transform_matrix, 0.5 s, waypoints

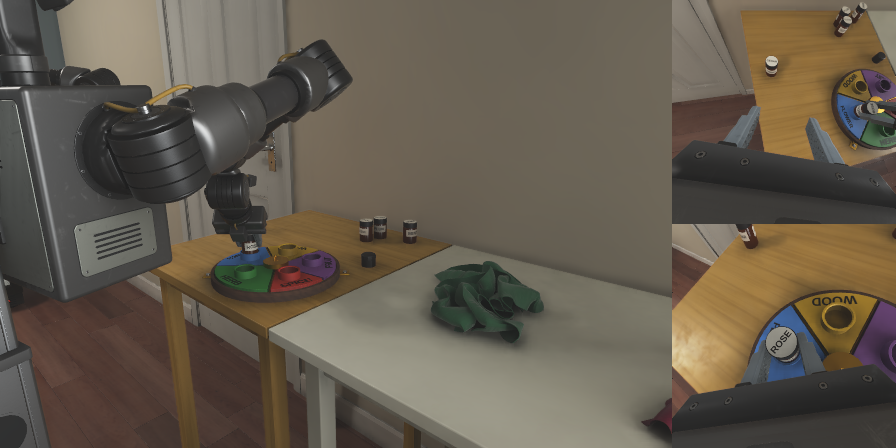R 472 -17 889, 59 34 -73, 50 -87 0, 37. L 529 253 1026, 53 -37 -76, -58 -82 0, 65. Camera -319 -765 1237, 81 51 -28, 53 -85 -2
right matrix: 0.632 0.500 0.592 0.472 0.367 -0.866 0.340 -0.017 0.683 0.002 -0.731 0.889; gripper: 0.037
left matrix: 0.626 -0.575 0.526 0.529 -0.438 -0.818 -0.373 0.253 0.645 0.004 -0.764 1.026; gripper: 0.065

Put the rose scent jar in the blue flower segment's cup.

right matrix: 0.635 0.492 0.596 0.472 0.360 -0.870 0.336 -0.017 0.684 0.001 -0.730 0.884; gripper: 0.055
left matrix: 0.630 -0.568 0.529 0.540 -0.432 -0.823 -0.369 0.249 0.645 0.003 -0.764 1.020; gripper: 0.055
